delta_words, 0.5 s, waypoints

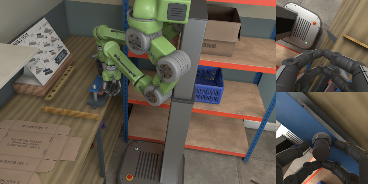R -181 846 1278, 0 100 0, -53 0 85, 43, tips 18 -30 146, 18 30 147, -18 5 142, -18 -6 142. L -113 822 1048, 0 100 0, -97 0 -24, 0, tips 18 8 145, 18 -5 146, -18 -6 146, -18 7 146. Base. Camera 985, 2 62 79, 100 -3 0

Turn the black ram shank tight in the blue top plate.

R up 45 near 1 open 1t500500500i500500500m500487492r500513493 L right 0t500497499i500503498m500504498r500496499 B500500500
